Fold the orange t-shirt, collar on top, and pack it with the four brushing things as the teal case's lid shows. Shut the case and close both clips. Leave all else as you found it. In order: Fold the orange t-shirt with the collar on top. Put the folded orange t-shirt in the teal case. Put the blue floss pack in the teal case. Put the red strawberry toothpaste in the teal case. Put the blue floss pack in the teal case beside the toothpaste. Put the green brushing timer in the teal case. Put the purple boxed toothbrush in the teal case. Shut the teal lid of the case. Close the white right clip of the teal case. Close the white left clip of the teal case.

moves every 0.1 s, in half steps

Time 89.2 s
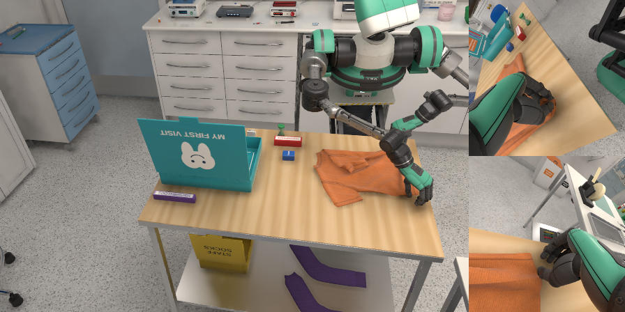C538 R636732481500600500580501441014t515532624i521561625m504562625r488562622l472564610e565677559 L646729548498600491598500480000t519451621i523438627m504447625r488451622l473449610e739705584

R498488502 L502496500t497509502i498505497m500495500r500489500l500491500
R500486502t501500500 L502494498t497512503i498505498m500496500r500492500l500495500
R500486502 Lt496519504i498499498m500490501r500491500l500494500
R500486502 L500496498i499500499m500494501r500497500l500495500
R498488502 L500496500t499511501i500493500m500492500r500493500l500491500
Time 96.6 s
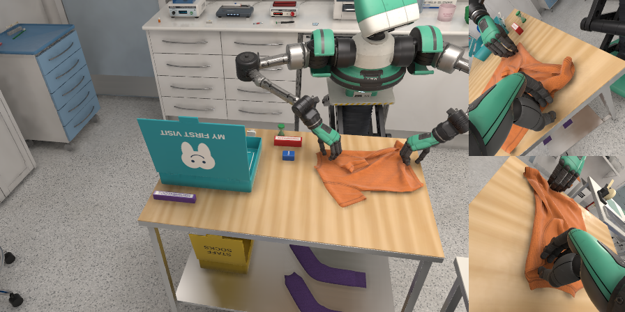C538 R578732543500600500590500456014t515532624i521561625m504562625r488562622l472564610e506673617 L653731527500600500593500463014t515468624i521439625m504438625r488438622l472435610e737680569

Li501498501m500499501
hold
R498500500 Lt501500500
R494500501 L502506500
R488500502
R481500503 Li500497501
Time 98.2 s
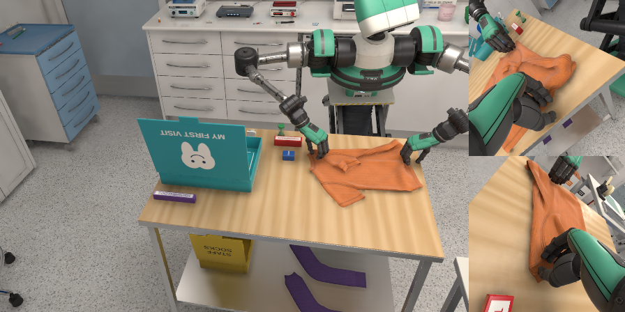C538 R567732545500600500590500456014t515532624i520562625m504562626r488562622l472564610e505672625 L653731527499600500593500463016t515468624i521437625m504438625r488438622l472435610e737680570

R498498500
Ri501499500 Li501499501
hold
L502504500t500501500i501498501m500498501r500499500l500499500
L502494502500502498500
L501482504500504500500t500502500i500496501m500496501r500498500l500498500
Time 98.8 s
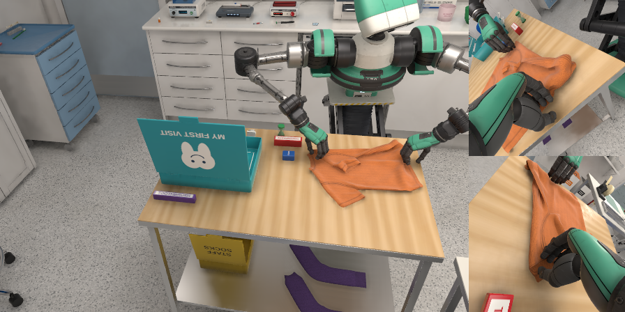C538 R567732545500600500590500456014t515532624i521561625m504562626r488562622l472564610e505672626 L654730528500600500593500463018t515469624i522436626m504436626r488437622l472435610e737680570

L497468506500508500500i500497500r500498500
L493460507500510500500t500502500i499499499m500498499r500498500l500498500
Ri500501500 L490462511500516500500t500502500r500498500l500498500
L487470516500522500500t500502500i500499500r500498500l500498500
L484478528500530500500t501502500m500499500r500498500l500498500
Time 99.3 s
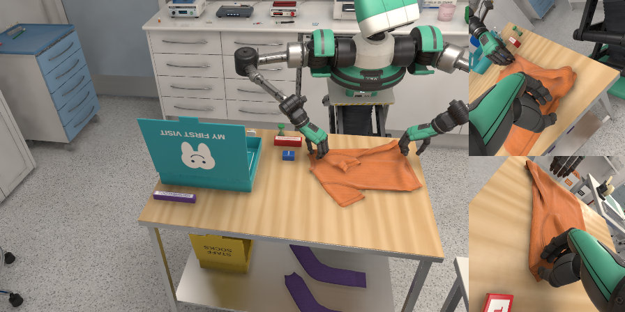C538 R567732545500600500590500456014t515532624i521562625m504562626r488562622l472564610e505672626 L651722530500600500587500451023t514472624i521434626m504434625r488434622l472432610e735678568

L480482539500534500500t501503500i500497500m500498500r500497500l500497500
L476486549500538500500m500498500e480492483
L476488551500538498500t500502500m500498500r500498500
L474492549502538498500t500502500i500499500m500498500l500499500
R500500500 L475498547502536500500r500499500
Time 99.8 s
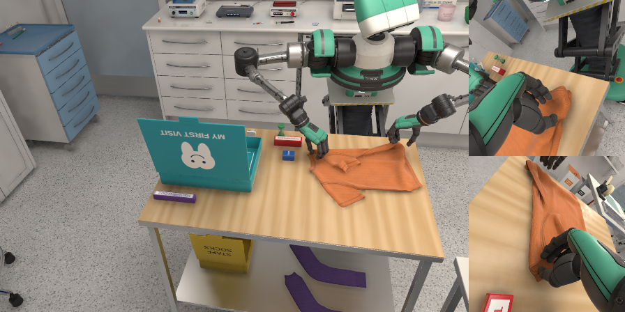C538 R567732545500600500590500456014t515532624i521562625m504562626r488562622l472564610e505672626 L646719542500600500567500426029t515475624i521431625m504431625r487431622l472429610e730677564

L475506545502536500500
L476514541500536500500
L481522530500532500500
L489530519500524500500
L495536507500514500500
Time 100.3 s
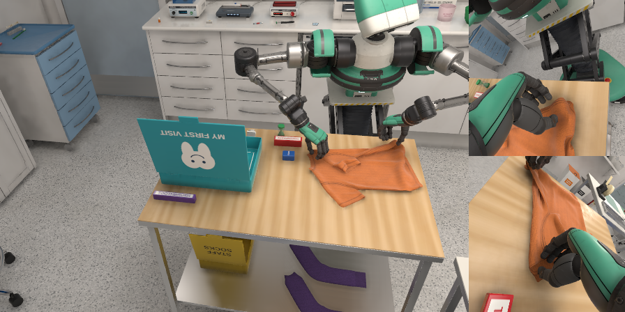C538 R567732545500600500590500456014t515532624i521562625m504562626r488562622l472564610e505672626 L641724550500600500546500411030t515476624i521431625m504430625r487430622l472429610e724680560

L500538502e496510499
L500536500e500508502
L500528500
L500516502
hold
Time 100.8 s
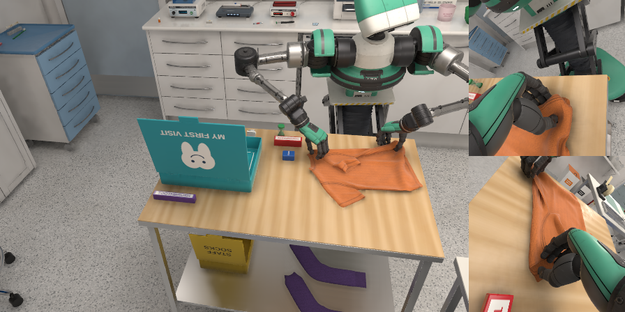C538 R567732545500600500590500456014t515532624i521562625m504562626r488562622l472564610e505672625 L641731550500600499544499410030t515476624i521431625m504430625r487430622l472429610e723682560

hold
Lt500499500
hold
Lt500498500i500501500m500501500r500501500l500501500
Lt500496500i500502500r500506500l500505500
L502504498502500500500t500499500i500501500r500503500l500503500
L503504496t500498500r500504500l501503500
L503504496t500494499i500503500m500502500r500503500l501503500
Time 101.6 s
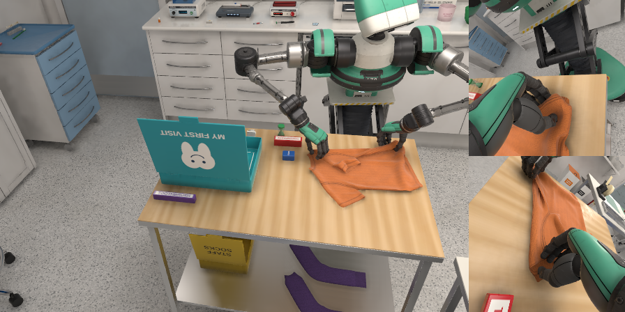C538 R567732545500600500590500456014t515532624i521562625m504562626r488562622l472564610e505672625 L641731549500600499544499410027t515474624i521432625m504431625r487435622l472433610e723682560

L503504496t501489497i500506498m500503499
L503502494t501486496i500508498m500504499r500503500l500503500
L503502494t501488497i500506498m500504499
L503500496l500502500
L503500496i500502500m500502500r500502500
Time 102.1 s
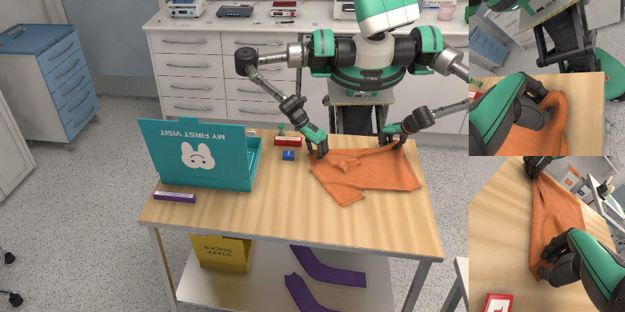C538 R567732545500600500590500456014t515532624i521562625m504562626r488562622l472564610e505672625 L642731548500600500544500410006t516460621i521441623m504437624r487438622l473437610e723682560

L503498496t500498500i500502500m500502500r500502500l500502500
L503500496t500498500i500502500m500502500r500502500l500502500
L503500496t500497500i500503500m500502500r500502500l500503500
L503500496m500502500r500503500
L503498496t500497500i500503500m500502500l500502500
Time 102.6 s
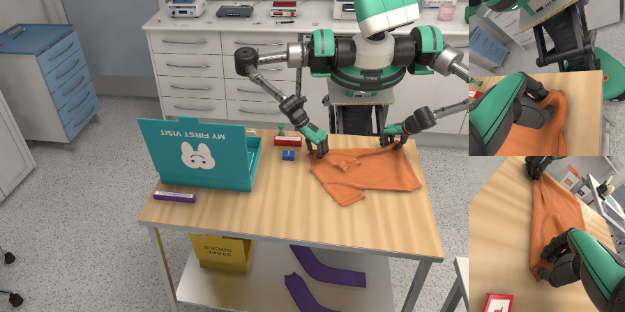C538 R567732545500600500590500456014t515532624i521562625m504562626r488562622l472564610e505672626 L642731547500600500544500410001t516458621i521443624m504439624r487442622l473440610e723682560

Lt500496499i500504499m500503500r500503500l500502500
L500500498l500502500
Lt500495499i499505499m500503500r500502500l500503500
Lr500502500
Lt501495498m500502499
Lt501494498i500507498m500502499r500503500l500502499
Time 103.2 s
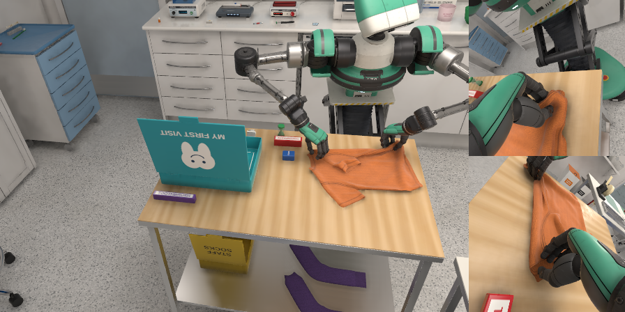C538 R567732545500600500590500456014t515532624i521562625m504562626r488562622l472564610e505672625 L642731547500600500544500410000t515457622i521443625m504444624r487446622l472444609e723682560

Lm500502499
Lm500502500
Ll500501500
L500498500
L500494498502500500500t501493498
L500486498504502501500i499507498
L501480496506502499500r500501500l500501500
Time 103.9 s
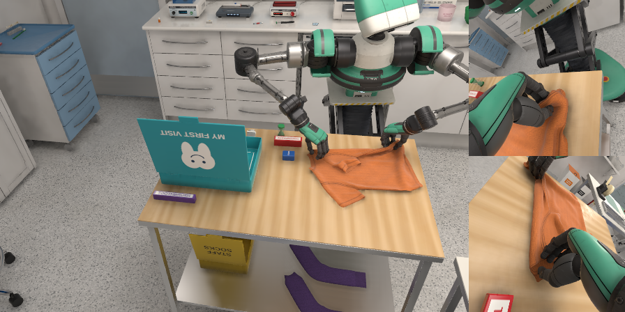C538 R567732545500600500590500456014t515532624i521562625m504562626r488562622l472564610e505672625 L642730547500600502544502410000t515456622i521444625m504444624r487447622l472446609e723682560

L501476496509504497500m500502499
L499476492510504498500t502492497i500508497r500502500
L498478490510504498500l500501500
L496482483514504498500
L497486479517504496500
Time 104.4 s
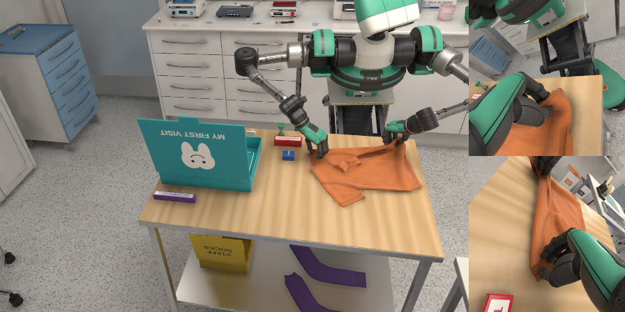C538 R567732545500600500590500456014t515532624i521562625m504562626r488562622l472564610e505672625 L642724544502599512541510409000t515456622i522444625m504445624r487449622l472447609e718681558

L496488473521504497500
L495492469521504495500e454496481
L495498469519506495500
L496504471519506497500
L496508475517504496500
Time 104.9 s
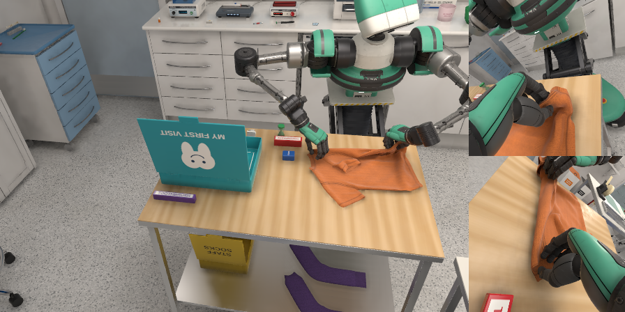C538 R567732545500600500590500456014t515532624i521562625m504562626r488562622l472564610e505672626 L641723537505596529537525411000t515456622i522444625m504445624r487449622l472447609e707681554

Ri499499500 L495510477514502498500
L497510481512502498500
L498510488508502499500
L499506494504502499500
hold
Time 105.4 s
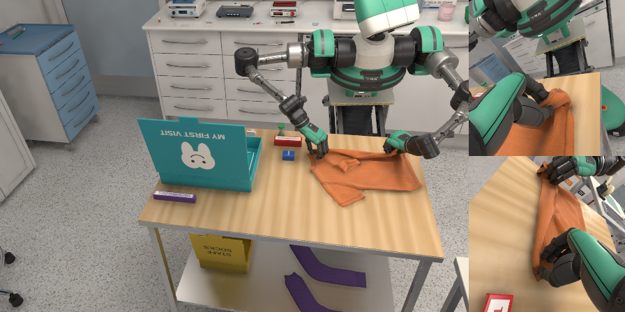C538 R567732545500600500590500456014t515532624i521561625m504562626r488562622l472564610e505672626 L641725534507593537536532413000t515456622i522444625m504445624r487449622l472447609e699684552

Ri501500500
hold
hold
L502500498496500501500t501494498i499506498m500502500r500499499l500499500
L503498496490502502500t501500500i499503499m500500501r500497500l500497500
L503498494483504504500t500507502i499498500m500496501r500492500l500493500
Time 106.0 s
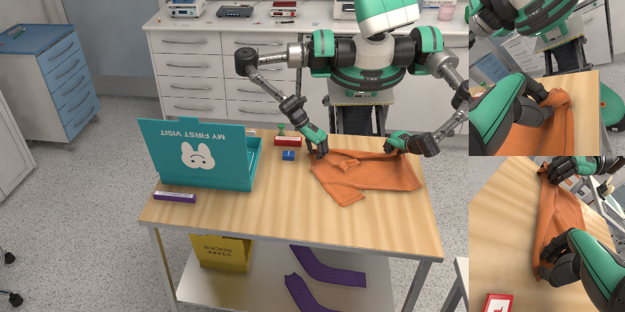C538 R567732545500600500590500456014t515532624i521561625m504562626r488562622l472564610e505672625 L641725534507594532535528411000t514457623i521444625m504445625r487447622l472445609e700683552

Ri499500500 L503498492481504505500m500498501r500494500
L505498493481502505500t501512501i500493500m500493500r500491500l500492500
L505498493481502505500t500506501i500496501m500498500r500497500l500496500
L505498493481502505500t500506500i500495500m500495500r500495500l500495500
L503498490481502505500t500502500i500498500m500498500r500498500l500498500e518484503
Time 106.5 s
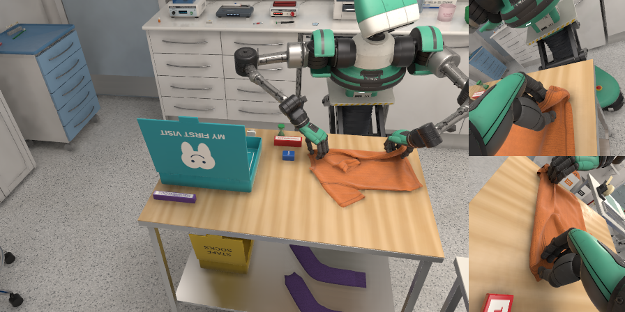C538 R567732545500600500590500456014t515532624i521561625m504562626r488562622l472564610e505672626 L642725531503599516532514406015t515469624i521438625m504438625r487438622l472436609e705681553

L503498490483502504500t500505500i500495500m500494500r500494500l500494500
L503500490483502504500t500502500i500498500m500498500r500498500l500498500
L503502492483504504500t500505500i500495500m500495500r500495500l500495500
L503502490481504505500t500502500i500498500m500498500r500498500l500498500
L503502490481504505500t500505500i500495500m500495500r500495500l500494500
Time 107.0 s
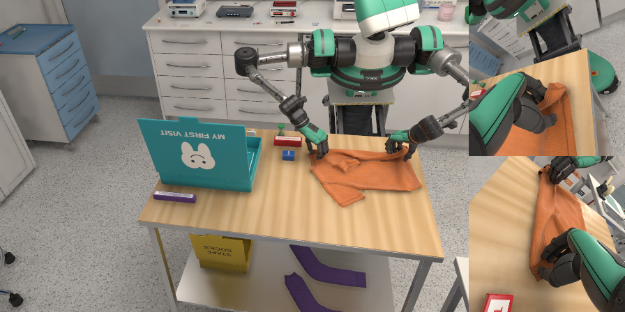C538 R567732545500600500590500456014t515532624i521561625m504562626r488562622l472564610e505672625 L642726528500600501529501404025t515473624i521433625m504433625r487432622l472431609e709679554

Ri501500500 L504504488481502503500t500502500i500498500m500498500r500498500l500498500
L506510485481502503500t500505500i500495500m500495500r500495500l500495500
L507520483481502503500t500505500i500496500m500496500r500496500l500496500
L506520487485500504500
L503512494
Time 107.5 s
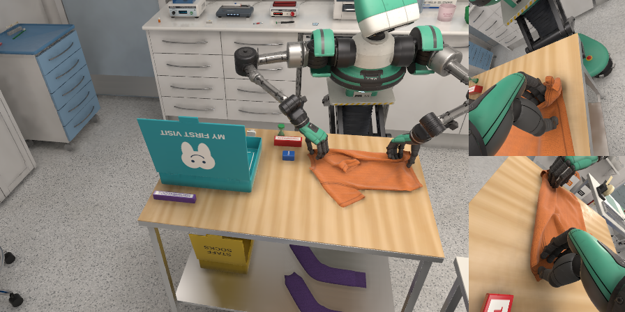C538 R567732545500600500590500456014t515532624i521561625m504562626r488562622l472564610e505672625 L643729524497599486529488405037t515479624i521427625m504427625r487426622l472424609e713679555

hold
hold
hold
L506502499
L510500498
L517500496
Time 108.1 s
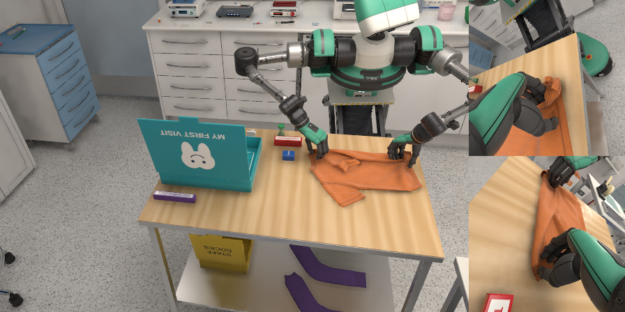C538 R567732545500600500590500456014t515532624i521562625m504562626r488562622l472564610e505672625 L644729524497599486529488405038t515480624i521427625m504427625r487426622l472424609e714679556

Ri499500500 L519500497i501500500
L523502495m501500500
L525502496
L525500494e514492504
L525500494
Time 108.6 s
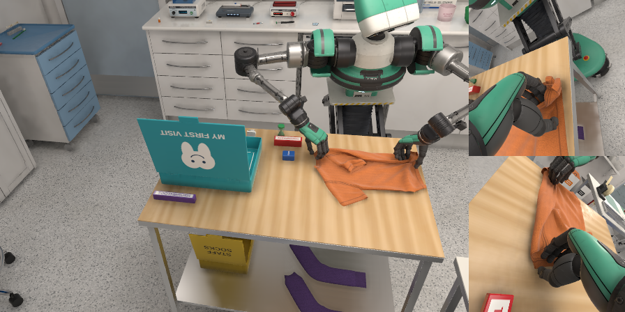C538 R567732545500600500590500456014t515532624i521562625m504562626r488562622l472564610e505672625 L650729522497599486529488405038t515480624i521427625m505427625r487426622l472424609e717678557

L524500491
L524502491
L522500489m499500500
L520500489i500499501
L518502491
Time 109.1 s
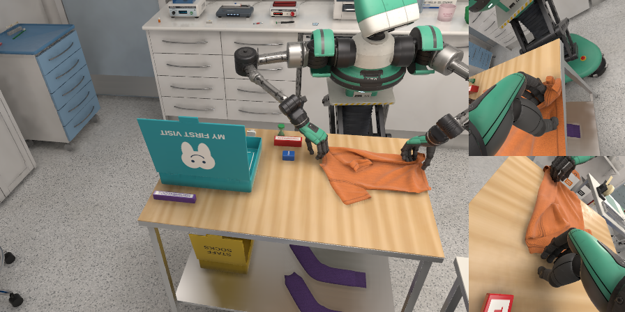C538 R567732545500600500590500456014t515532624i521562625m504562626r488562622l472564610e505672625 L655729520497599486529488405038t515480624i521426626m504427625r487426622l472424609e720678558

L513502494
hold
hold
hold
L501490494502494500500t500499500i500501499m501501500l501500500
L503478490504488501500t500498500i500502499r500501500l501502500
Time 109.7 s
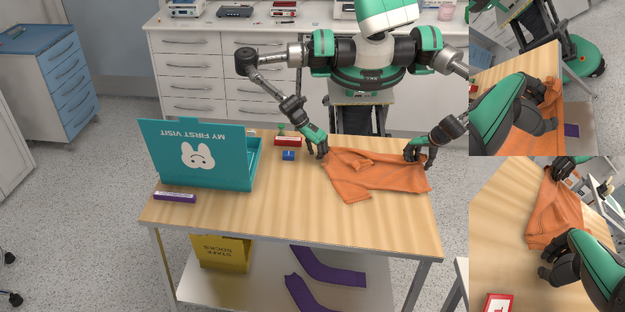C538 R567732545500600500590500456014t515532624i521562625m504562626r488562622l472564610e505672625 L657729519497599487530488405038t515480624i521427626m504427625r487426622l472424609e720678558

L502464484508478501500t501496500i500505499m500501500r500507500l500507500
L501456482510472502500t500498500i500502500m500502500r500502500l500502500
L497458477508468501500t500496500r500505500l500505500
L495466477508464499500t500499500r500498500l500498500e496484497
L491474478506462499500t500501500
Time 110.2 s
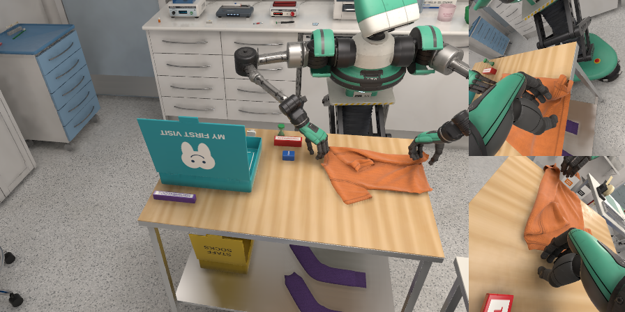C538 R567732545500600500590500456014t515532624i521562625m504562626r488562622l472564610e505672625 L657720515499600493552495415031t515476624i521430625m504429625r487431622l472429609e719675557

L487476480506462501500t501500500r500499500l500499500
L483480479504462501500t500501500m500501500l500499500
L481482481504462501500m499500500l500501500
L478488483504464501500t500495500i500502500m500501500
L476490486504468501500t500499500i500501500
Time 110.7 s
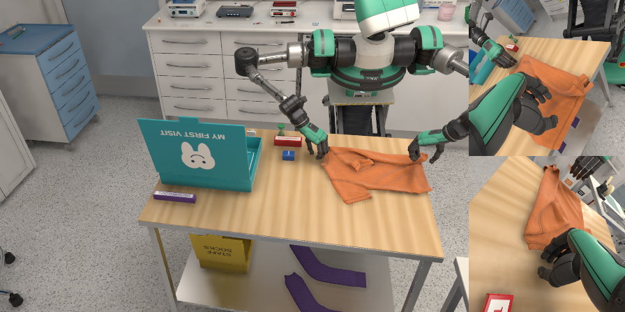C538 R567732545500600500590500456014t515532624i521562625m504562626r488562622l472564610e505672625 L653715510500600498577499436031t515476624i521430625m504430625r487430622l472428609e719674557

L479496489502474500500t500496500i500502500m500501500
L483496491502480500500t500502500i500500501
Li500499500
L496500499500496500500i500499500
hold
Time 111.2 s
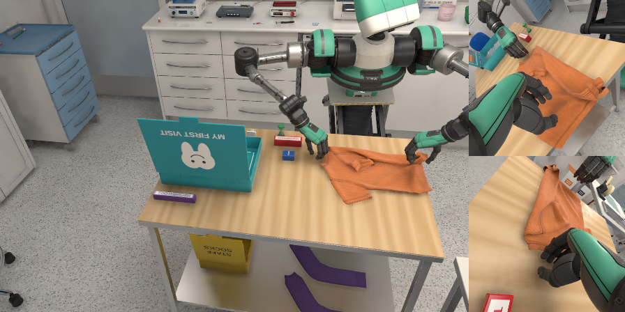C538 R567732545500600500590500456014t515532624i521562625m504562626r488562622l472564610e505672625 L649714508500600500585500448030t515476624i521430625m504431625r487430622l472428609e718674557

hold
hold
R502492500 L498498500500494500500e506492503
R502484498 L494498497500486500500
R507476497 L489498492500476500500
R509474495 L487500492500470500500
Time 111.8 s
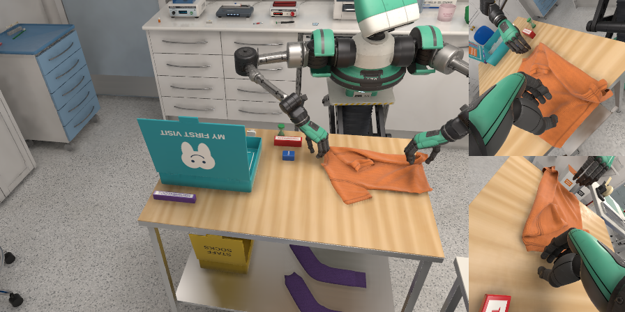C538 R567729544500600500590500456014t515532624i521562625m504562626r488562622l472564610e505671625 L648714507500600500589500455030t515476624i521430625m504431625r487430622l472428609e719673557

R515474494 L483500489498464500500
R517476493 L483500489498462500500
R522482491 L479500489500460502500
R524488489 L479500489500460502500
R532496487500498500500 L478500486500460500500e509490505
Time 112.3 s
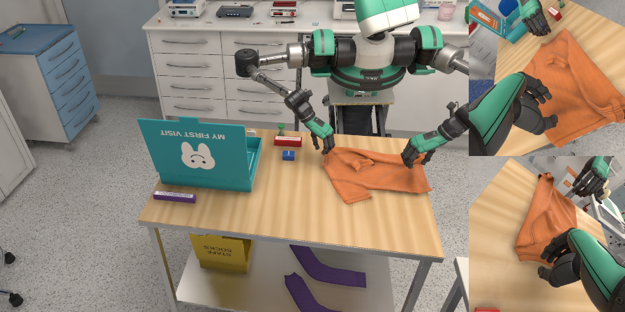C538 R572724542500600500590500456014t515532624i521562625m504562626r488562622l472564610e505672621 L644714504500600500599500487030t515476624i521430625m504431625r487430622l472428609e722673559

R541500484500496500500 L478500485498460500500e508486503
R545504483500494500500e509502453 L476498484498460500500e504486501
R541506482500494500500 L478500485498460500500e502490500
R528508486 L478498486500462500500e500488500
R515514494500496498500 L479496489498462502500e500486500
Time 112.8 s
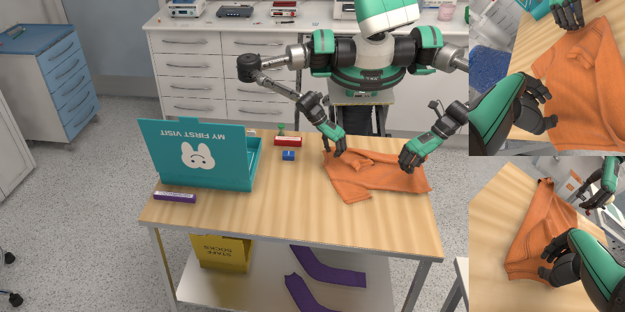C538 R581725538499600500591501459014t515532624i521562625m504562626r488562622l472564610e507672611 L638714500500600500598500521030t515476624i521430625m504431625r487430622l472428609e723670559

R504524501 L483500491498462500500e502488500
R500528500 L485498492498466500500e500486500
R500532502 L491500493500472500500
R500524500 L493498495500480502500
R500514500 L496500497500488500500
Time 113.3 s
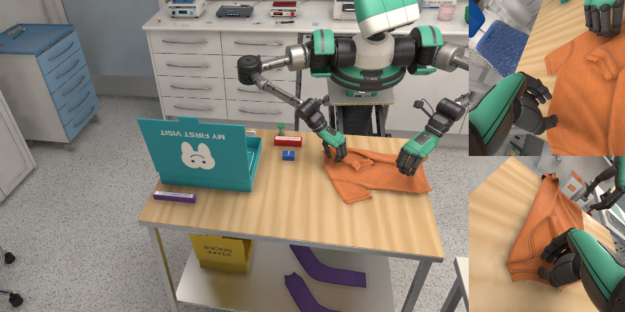C538 R582732538500600500592500460014t515532624i521562625m504562626r488562622l472564610e507674610 L635714498500600500589500546030t515476624i521430625m504431625r487430622l472428609e723667559

hold
Ri501500500
R500502500
hold
R498502502 L500500500500498500500
R493502503i500501500 L498500498500492500500
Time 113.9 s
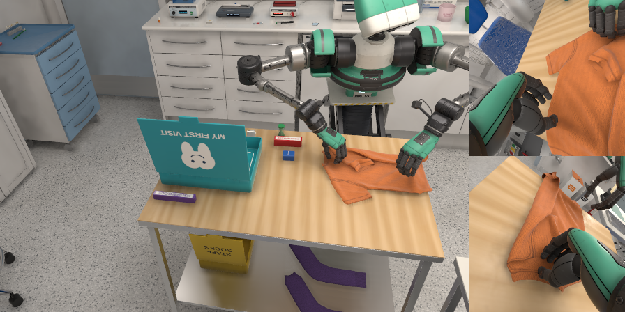C538 R581732538500600500592500460014t515532624i521561625m504561625r488562622l472564610e507674610 L634714498500600500587500549030t515476624i521430625m504431625r487430622l472428609e723667559

R488502502 L497500495500484500500
R481502503 L495502493498478500500
R475500502 L496504489498474500500
R471500504 L494504489500472500500
R471502504 L492502489500470500500
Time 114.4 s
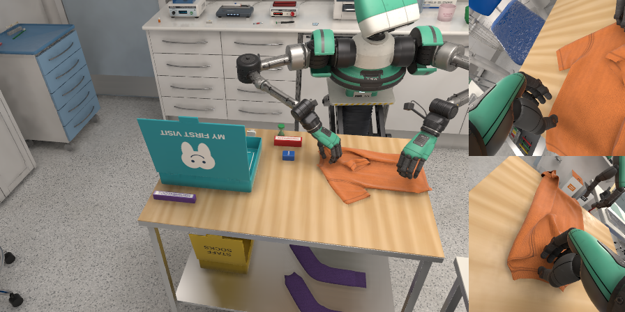C538 R577732539501600500592500460015t515532624i521562625m504562626r488562622l472564610e507674613 L633715496500600500576500565030t515476624i521430625m504431625r487430622l472428609e722666558

R471502504m500500499 L492504489500468500500e485482494
R471500504i499499500 L494504487498468500500
R471500504 L494502487498468500500
R473500502 L494504489500470500500
R475500502 L494502489500472500500
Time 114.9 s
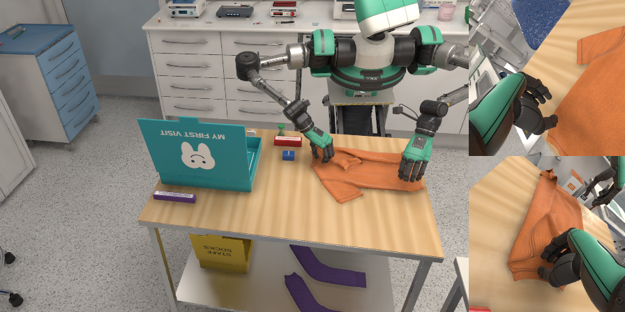C538 R570732539501600500592500460014t515532624i520562625m504562625r488562622l472564610e506673618 L631716493499600500555500583030t515476624i521430625m504431625r487430622l472428609e718663557

R479502503500500502500m500500501 L494502489498476500500
R483500504 L495502491498480500500
R490500502 L497502495500486500500
Ri501499500
R498502500
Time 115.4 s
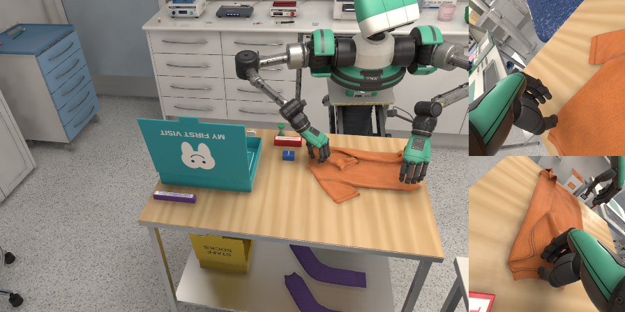C538 R567732540500600500592500460014t515532624i521561625m504562625r488562622l472564610e505673620 L630717491499600500544500590030t515476624i521430625m504431625r487430622l472428609e715662556

hold
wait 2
R501488496500502500500t500499500i500501500r500501500l501501500
R501476492500504500500t500497500i500502500m500502500r500502500l501502500 L502500500
R504460486500508500500 L502502500500498498500
R507454481500510500500t500497500i500503500m500503500r500503500l500502500 L504502501
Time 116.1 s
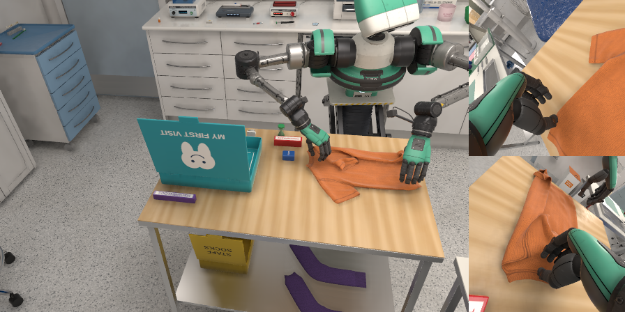C538 R567729538500600500591500458018t515530624i521563625m504563625r488563622l473566610e505672619 L631717491500600500544500590030t515476624i521430625m504431625r487430622l472428609e715662556

R508458473500512500500 L502502500500498500500
R507470467500516500500t500498500i500502500m500502500r500502500l500502500 L502504500
R510480459500520500500 L502506500500498500500
R511484453500522500500t500498500i500502500m500502500r500502500l500502500
R514488446500524500500m500501500 L502504500500498500500
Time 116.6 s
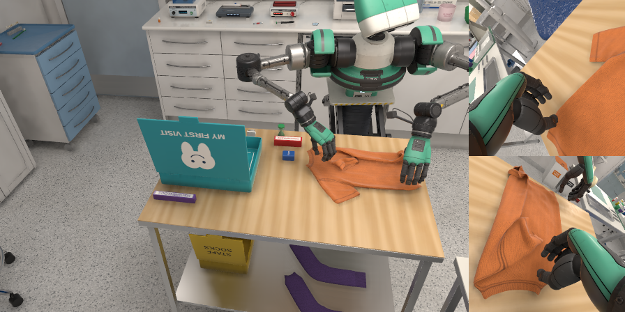C538 R569721528500600501582501443024t515527624i521566625m504566625r488566622l473568610e507672613 L631718491500600500543500590030t515476624i521430625m504431625r487430622l472428609e716663556

R515490442500524500500t500498500i500502500m500502500r500502500l500502500 L502504500500498500500
R518492438498524500500 L502504500
R516492436498524500500i500502500m500502500r500502500l500502500e517494454 L502504500500498500500
R516494434498524500500 L502506502
R516494434500524500500t501498501r500502500l500502500 L502506502500498500500
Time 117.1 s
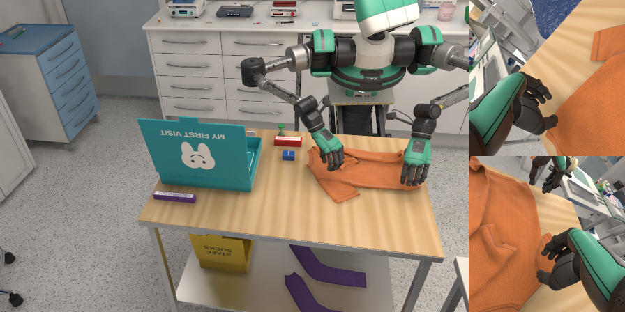C538 R573719512500600500569500428028t514526624i521569625m504569626r488569622l473571610e511672601 L632719492500600500541500591030t515476624i521430625m504431625r487430622l472428609e716663556

R516498436500524500500m500501500r500501500 L502506500500498500500
R516498438498524500500t500499500 L502506500
R516502436498522500500 L502508500500498500500
R516506434498520500500 L502508502
R515512431500520502500 L502512500
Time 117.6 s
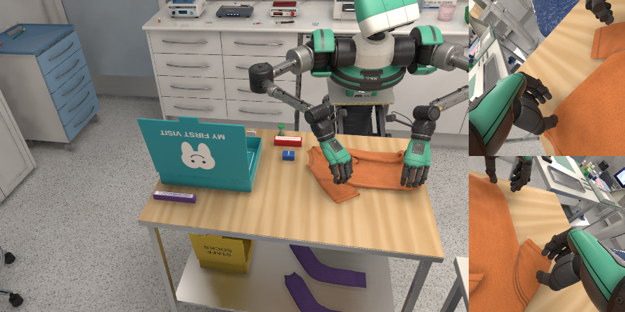C538 R577720495501600501554500416029t515525624i521569626m504569626r488570622l473572610e518672588 L632721492500600500540500592030t515476624i521430625m504431625r487430622l472428609e716664556

R514520433500518502500e540500451 L502514500
R513524443498518500500 L502516500
R511528457498518500500 L502518502
R505534479498514500500 L502526502e500506500
R501538492 L500532502e500508500
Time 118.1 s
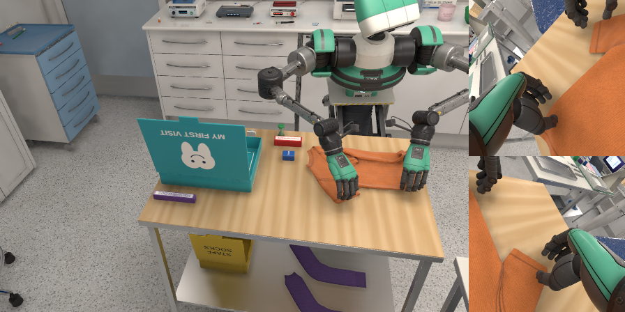C538 R579727484500600500542500409030t515525624i521569626m504569626r488570622l473572610e526674579 L633727492500600500540500592030t515476624i521430625m504431625r487430622l472428609e716666556

R498538500 L500532500e496510497
R500534500 L500528500
R500520500 L500516500
L500506502
Lt500499500
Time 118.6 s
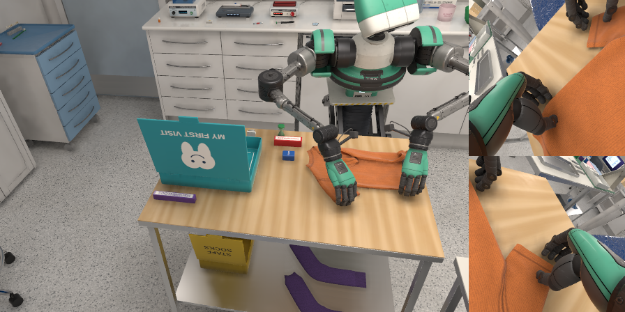C538 R579732484500600500542500409030t515525624i521569626m504569626r488570622l473572610e526676579 L632731492500600500540500592031t515476624i521430625m504431625r487430622l472428609e715668555

Li500501500
hold
R500500502t500502500i500498500m500499500r500495500l500495500 Lt500499500r500504500l500504500
Rt501506499i499496499m500498499r500493500l500493500 L502506502t501494499i500503499m500502500r500506500l500506500
R499500504t500501500i500499500m500499500r500497500l500497500 L501506504t501489498i500506499m500503499
R497500504t501504499i500498499m500498499r500496500l500496500 L503506507t501486497i500507498m500504499
R497500504t500499500i500499500m500498500r500499500l500500499 Lt501491498i500504499r500502500
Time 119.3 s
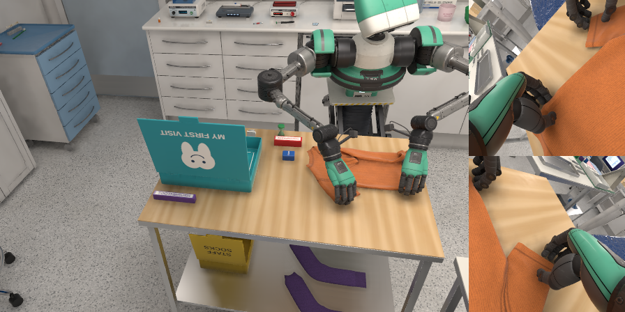C538 R579733485500600500542500409024t515528624i521566625m504568625r488565622l472567610e526676579 L632731492500600500540500592018t515468623i521435624m504433624r487436622l472434609e716668556

R497500504i499500500m500499500r500498500l500498500 L503504505t501492498i500505499m500503499r500502500l500502500
Rt500504500i500498500m500499500 L503502505r500502500
R497498504t501510498i500495499m500498499r500499500 L503502507m500502500l500502500
R497498504t501512497i500493498m500497499r500499500l500499500 Lt500497499i500503500m500502500r500502500l500502500
R497498506t501510497m500496499r500498500l500498500 L501502506t500497500m500502500r500502500l500502500
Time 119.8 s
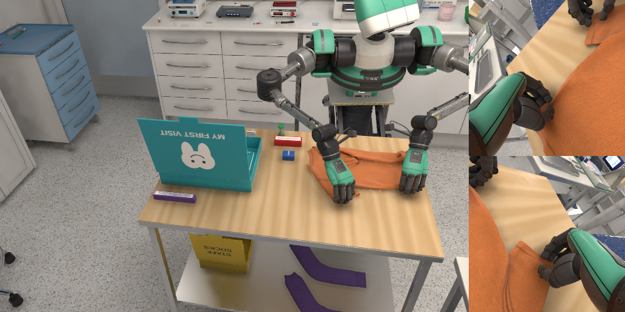C538 R578732486500600500542500409012t516536622i521561624m504565624r488562622l472565610e525676580 L633731493500600500540500592007t516460621i521440624m504437624r487438622l472436609e717668556

Ri500496499r500498500 Li500503500m500502500r500502500l500502500
R499500504r500498500l500498500 L503502507t500498500m500502500r500502500
R499500504t500502500m500499500r500498500l500498500 Lt500497499i500503499m500503500r500502500l500502500
R497500506i500499500m500499500 L503502507i500503499r500502500l500502500
Rt500502500i500498500m500498500l500498500 L503502507r500502500
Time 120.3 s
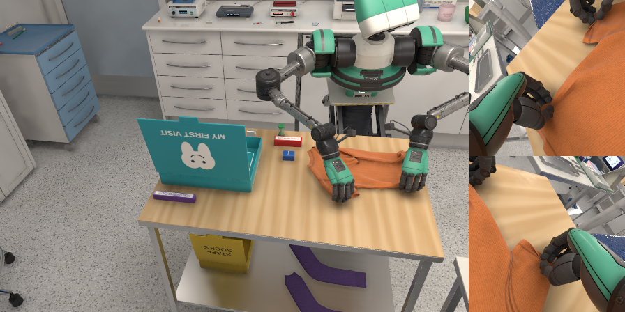C538 R578732487500600500542500409003t516542621i521558623m504562624r488559622l472562610e524676581 L633731494500600500540500592002t516458621i521442624m504440624r487441622l472439609e717668556

R499500504t500502500r500498500 Li499503500l500502500
R499500504i500498500m500498500l500498500 L501502504500500500500t500497500m500501500
Rt500503499i500497500m500498500r500498500
Rr500498500l500498500 Lt500496499i500504499m500502500r500501500
Rt500503499i500497499m500498500 Lt500496499i500505499m500502500r500502500l500502500
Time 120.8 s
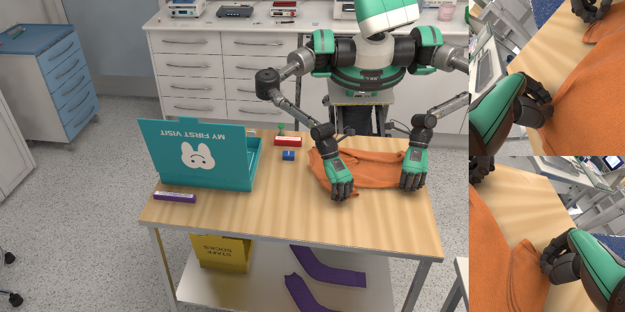C538 R578732488500600500542500409000t516544621i521555624m504558624r488556622l472558610e524676582 L634731495500600500540500592000t516457622i521442625m504442624r487444622l472442609e718668557

Rt500503499i500497499r500498500l500498500 Lm500502500
Lt500495499m500502500r500502500
Rm500499500 Li500506498m500502499l501501500
Rt500503500 Lt500494498m500503499r500502500l501501500
Ri500498500m500499500 Li500507498
Ri499497499m500499500r500499500l500499500 Ll500501500
Rt500503499m500498500
Rt500504499i499496499r500498500l500498500 Lt500494498l500501500
Ri500496499
Rm500499500 Lr500501500
Rt501505498i500495499m500498500r500499500l501499500
R500498500r500499500 L502502502m501502500
